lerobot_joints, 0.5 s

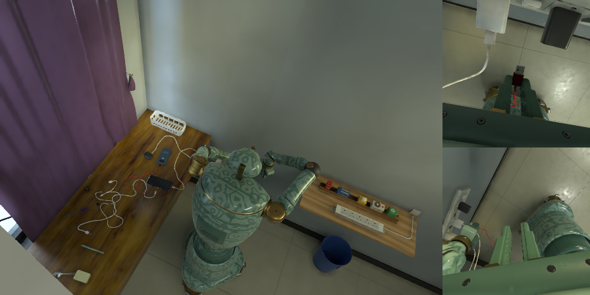R joints 121 15 -123 108 -98 69 101, 445 -57 352, 1 -1 -100, -58 -81 0, 16. L joints 61 23 -91 64 80 -70 77, 499 170 63, 1 0 -100, 14 -99 0, 14. Torso joints 248. Base. Camera -772 -238 2120, 56 24 -80, 53 -84 12
{"right_j1.pos": 120.8, "right_j2.pos": 14.9, "right_j3.pos": -123.5, "right_j4.pos": 107.5, "right_j5.pos": -98.2, "right_j6.pos": 69.1, "right_j7.pos": 100.7, "right_grip.pos": 14, "left_j1.pos": 61.4, "left_j2.pos": 23.0, "left_j3.pos": -91.0, "left_j4.pos": 64.1, "left_j5.pos": 80.2, "left_j6.pos": -70.2, "left_j7.pos": 77.0, "left_grip.pos": 13, "t1.pos": 248.4, "forward.pos": 0.0, "left.pos": 0.0, "turn_left.pos": 0.0}

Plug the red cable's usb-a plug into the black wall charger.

{"right_j1.pos": 120.8, "right_j2.pos": 14.9, "right_j3.pos": -123.5, "right_j4.pos": 107.5, "right_j5.pos": -98.2, "right_j6.pos": 69.1, "right_j7.pos": 100.8, "right_grip.pos": 14, "left_j1.pos": 60.8, "left_j2.pos": 17.3, "left_j3.pos": -90.6, "left_j4.pos": 56.4, "left_j5.pos": 77.0, "left_j6.pos": -67.5, "left_j7.pos": 79.0, "left_grip.pos": 4, "t1.pos": 248.3, "forward.pos": 0.0, "left.pos": -0.1, "turn_left.pos": 0.0}
